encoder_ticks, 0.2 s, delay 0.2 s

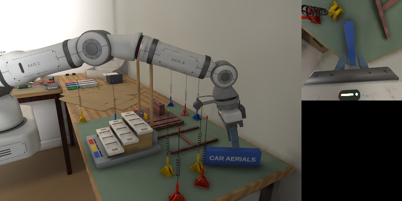R joints 38 69 39 1 58 -2, 693 -499 86, 20 -14 -97, 60 80 0, 35. Torso joints 479. Base. Camera 159 -866 431, 50 80 -33, 85 -53 -1
2485,2831,2488,2056,2711,2026,35,479,0,0,2048

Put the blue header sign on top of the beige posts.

2485,2836,2490,2057,2704,2025,35,479,0,0,2048
